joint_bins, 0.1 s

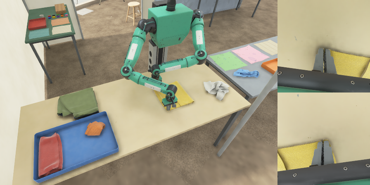R joints 48 37 -63 87 58 -87 43, 603 -240 795, 0 0 -100, 0 -100 0, 3. L joints 65 -17 -106 81 67 -79 -76, 341 -245 795, 0 0 -100, -1 100 0, 4. Torso joints 689. Base. Camera 1335 -741 1870, -66 23 -72, 34 94 -2

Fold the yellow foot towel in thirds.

128 128 128 128 128 128 129 0 128 128 128 129 128 128 128 14 128 128 128 128
